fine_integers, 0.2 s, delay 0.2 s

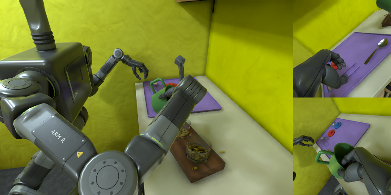R 414 -3 205, -69 55 -47, 72 60 -36, 0, tips 16 38 124, 21 52 126, 5 49 124, -12 50 122, -28 59 109. L 315 435 115, 27 -17 -95, -93 21 -30, 23, tips 15 -29 123, 23 -67 125, 6 -68 125, -10 -40 65, -22 -39 59. Base. Camera 364 -582 541, -3 87 -50, 100 -1 -8
41365,-316,20506,-10678,-17699,-1568,0,1552,3840,12419,2103,5222,12578,480,4932,12408,-1187,5040,12164,-2769,5915,10853,31520,43509,11513,-18584,23539,-4542,2330,1546,-2920,12346,2348,-6729,12503,582,-6772,12450,-986,-4047,6501,-2166,-3888,5856,0,0,0

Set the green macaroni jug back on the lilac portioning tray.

44931,6333,19794,-11285,-20659,-1712,20,1734,6716,11084,1940,3108,11567,491,4613,12252,-1156,4793,12060,-2668,5919,10854,35981,48619,9676,-22197,21154,-2459,3202,1485,-2334,12403,2400,-7070,12571,582,-7078,12522,-989,-4067,6578,-2151,-3890,5951,-8,-2,1
